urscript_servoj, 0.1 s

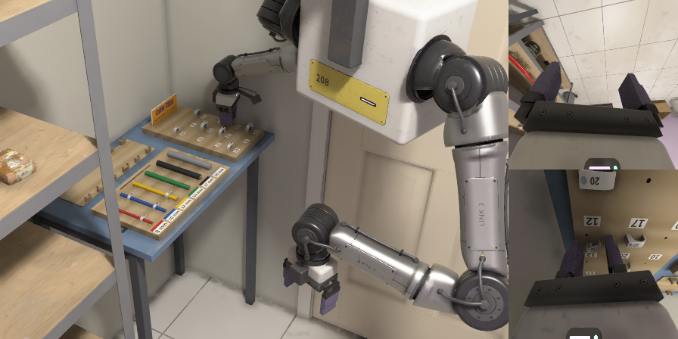R joints -52 18 60 75 56 -68 -13, -149 -666 846, 0 -1 -100, 84 54 -1, 36. L joints 18 33 -64 124 31 -101 71, 275 110 932, 0 0 -100, 0 100 0, 94. Torso joints 525. Base. Camera 1010 741 1903, -55 -61 -57, -75 66 2
servoj([-0.9006, 0.3182, 1.0489, 1.3051, 0.9836, -1.1888, -0.2340]) # right
rq_move(157) # right
servoj([0.3105, 0.5694, -1.1179, 2.1727, 0.5334, -1.7556, 1.2395]) # left
rq_move(0) # left
set_torso([0.525])
set_base([0.000, 0.000, 0.0000])

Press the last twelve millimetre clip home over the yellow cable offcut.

servoj([-0.8831, 0.3333, 1.0822, 1.2877, 0.9723, -1.2202, -0.1733]) # right
servoj([0.3107, 0.5684, -1.1181, 2.1710, 0.5328, -1.7546, 1.2390]) # left
set_base([0.000, 0.000, 0.0003])
